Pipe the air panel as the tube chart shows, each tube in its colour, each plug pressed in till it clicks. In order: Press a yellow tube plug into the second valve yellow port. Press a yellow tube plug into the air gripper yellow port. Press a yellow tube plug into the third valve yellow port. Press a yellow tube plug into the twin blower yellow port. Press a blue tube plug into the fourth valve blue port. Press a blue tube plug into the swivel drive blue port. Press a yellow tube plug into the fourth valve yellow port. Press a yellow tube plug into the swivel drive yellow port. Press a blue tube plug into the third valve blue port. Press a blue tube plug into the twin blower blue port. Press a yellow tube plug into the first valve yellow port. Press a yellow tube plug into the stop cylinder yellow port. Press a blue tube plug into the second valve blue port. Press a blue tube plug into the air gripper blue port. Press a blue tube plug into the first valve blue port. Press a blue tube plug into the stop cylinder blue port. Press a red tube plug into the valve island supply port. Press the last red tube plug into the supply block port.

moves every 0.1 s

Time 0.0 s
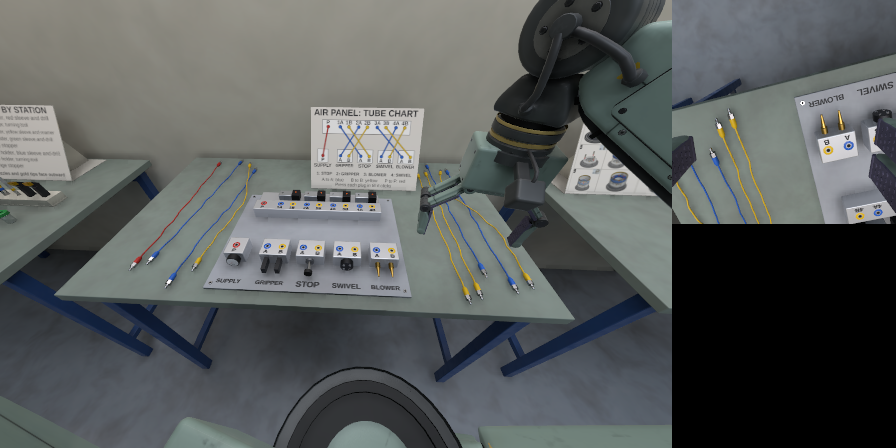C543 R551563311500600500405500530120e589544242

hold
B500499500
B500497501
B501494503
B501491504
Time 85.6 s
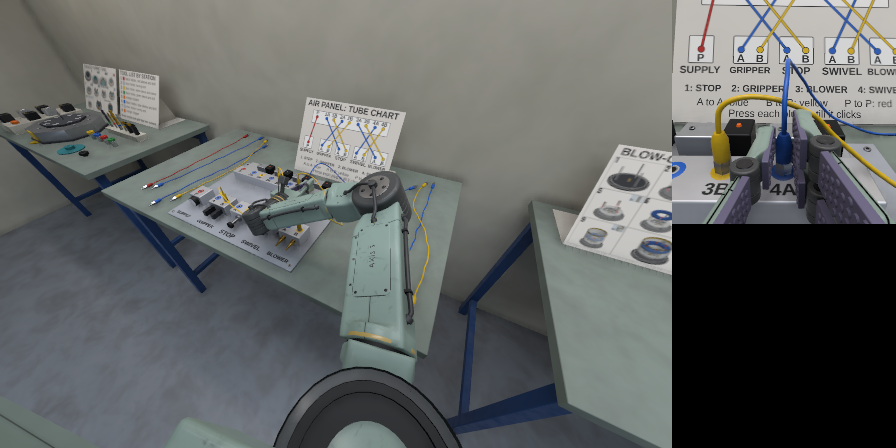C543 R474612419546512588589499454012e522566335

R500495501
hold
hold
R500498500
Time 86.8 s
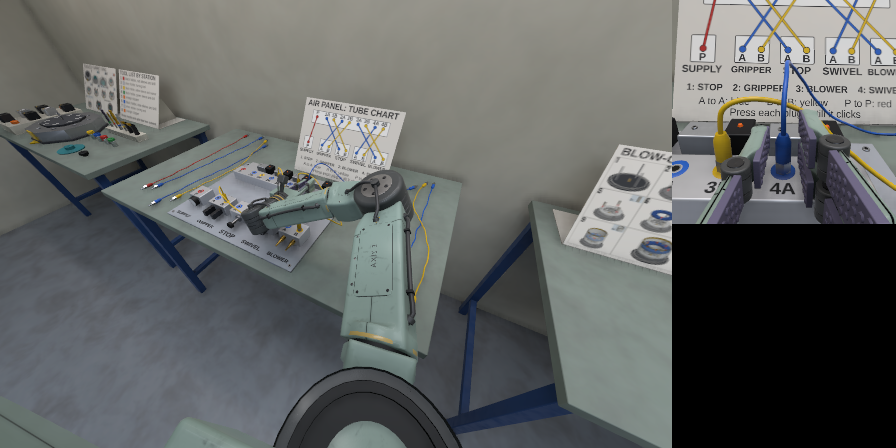C543 R474611417545514588589499454022e523565334

R493490486493500504500
R491485483489500506500
R490481482485501510505
R491476482484504517500
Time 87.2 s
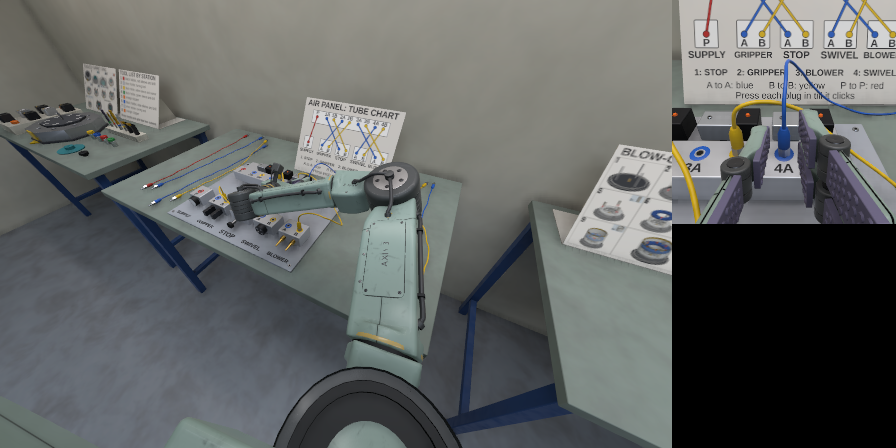C543 R470604410543535583589502453023e526560333

R492470482485508525500e511489495
R494466484492514532500
R499463487499521537500
R510469491503527538500e511496496
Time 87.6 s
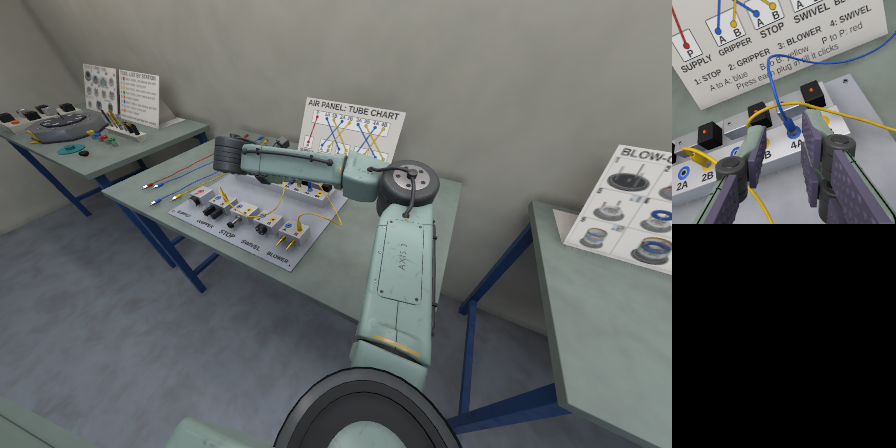C543 R469590403537561570566536434027e531559331

R521475494506532540500e518487491
R532483497508535539500e526492489
R541491499507536537500e532495486
R544496500505536534500e532501486
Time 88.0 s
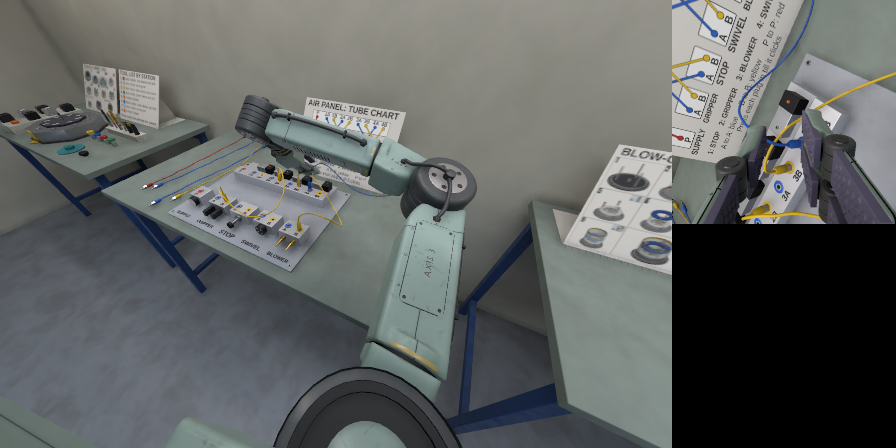C543 R483583402531574559497563422027e542555326

R544496499504536531500e530502485
R544497499504538530500e527501485
R546497499504540530500e526503485
R548497499503543530500e525499483
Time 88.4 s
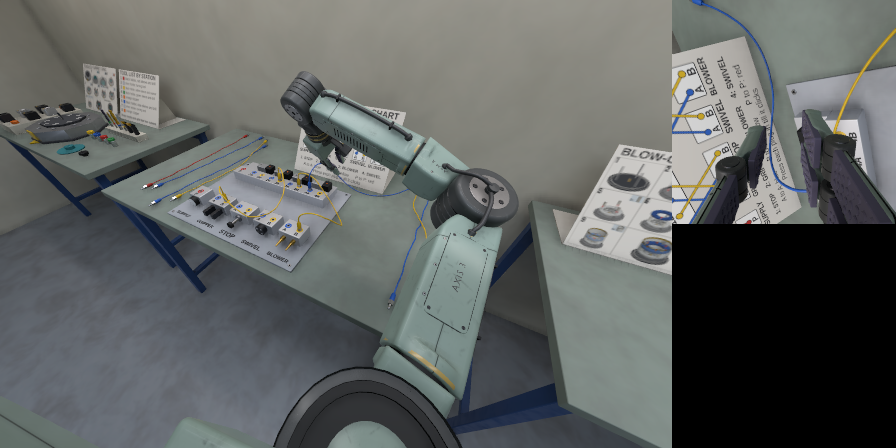C543 R503582402525585547431550448027e554556320

R548497499502544528500e521500485
R547495499501545525500e517494485
R547497499500545524500e514494487
R549496499499547522500e512499490
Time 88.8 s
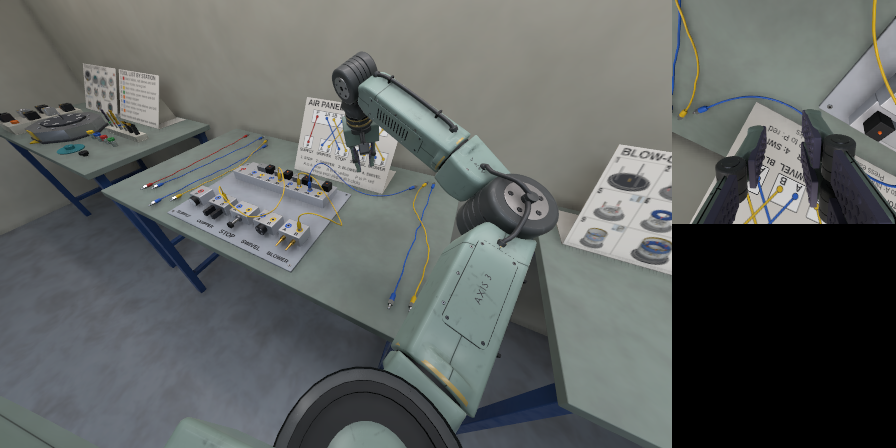C543 R524580401518593533402516509027e562554313

R547497499498546520500e508497492
R544496499498546518500e505491493
R543496499497545515500e503492495
R539496499497540513500e500496499
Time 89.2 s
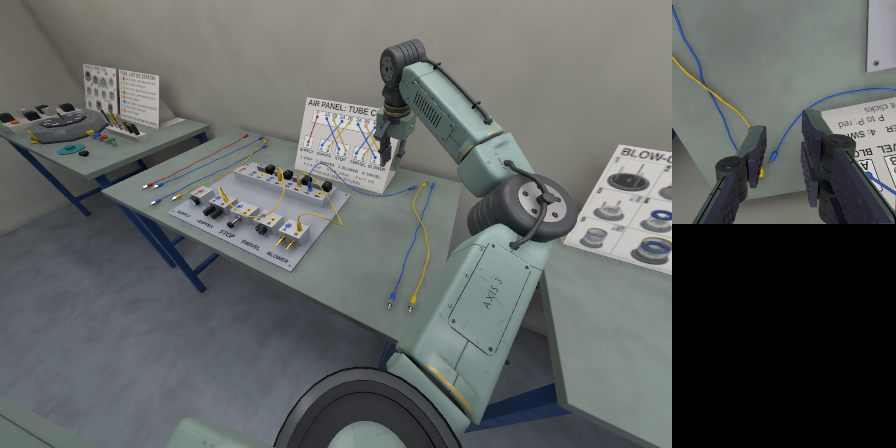C543 R543578401511598519427495569027e564553310

R533498499497535510500e498499502
R524498499497526507500e497499502
R515499500498516504500
R507499500499507501500
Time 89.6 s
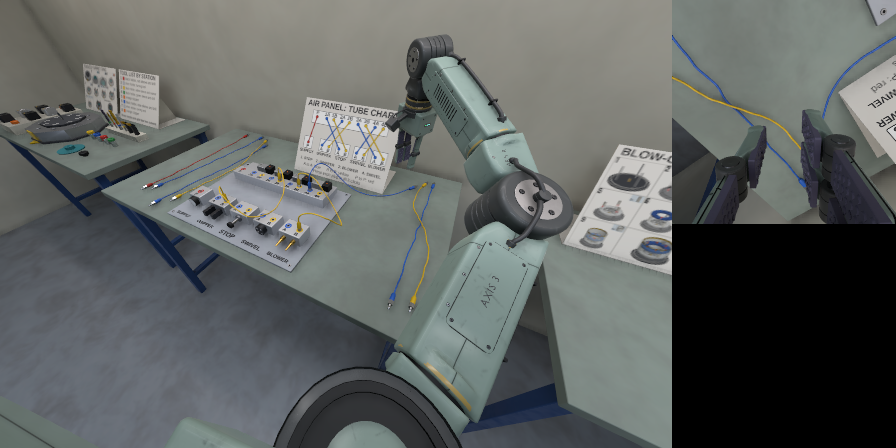C543 R552578401506599512455492589027e564552311

R502500500
hold
hold
B504499500
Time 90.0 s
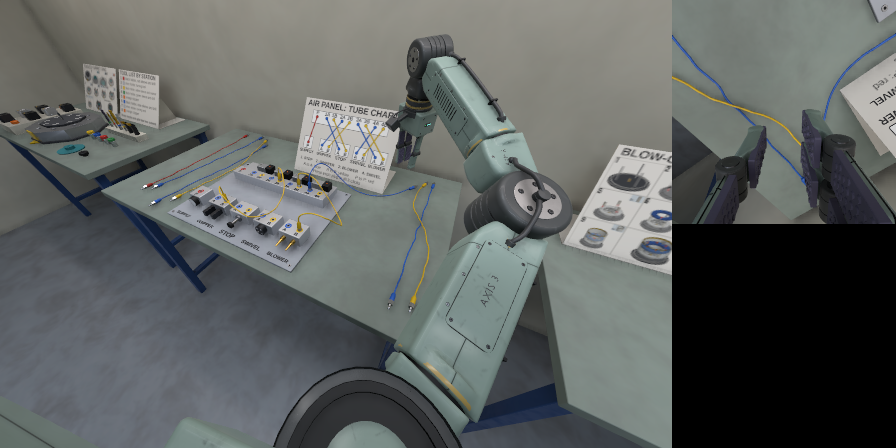C543 R552578401507599512455492589027e563552311

B516497500
B532494500
B544491500
B547491500
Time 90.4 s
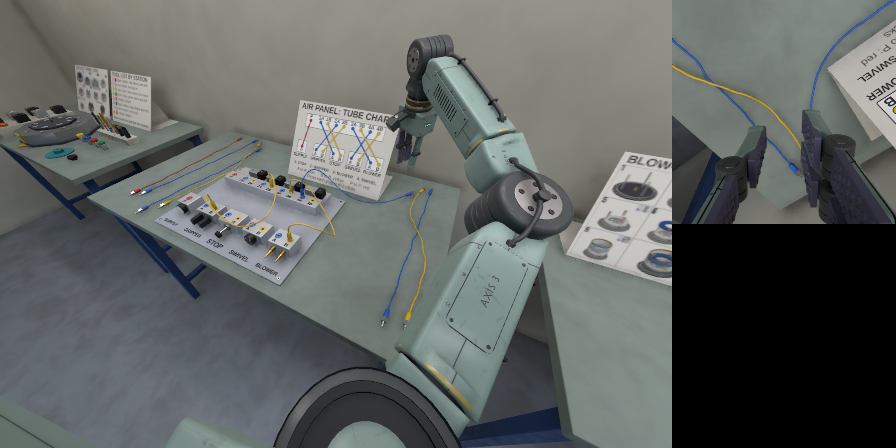C543 R552578400507599512455492589027e562552308

B540492500
B526495500
hold
hold
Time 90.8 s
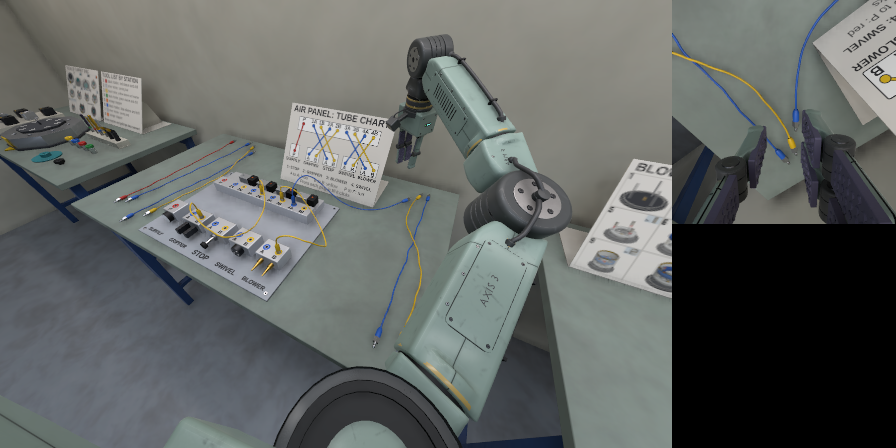C543 R552578401507599512455492589027e563552311

hold
hold
hold
hold
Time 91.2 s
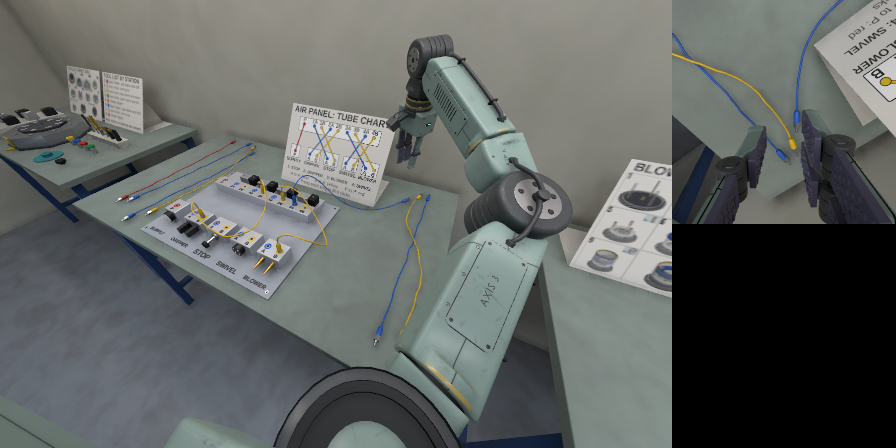C543 R552578401507599512455492589027e563552311

hold
hold
R502504503
R504511506
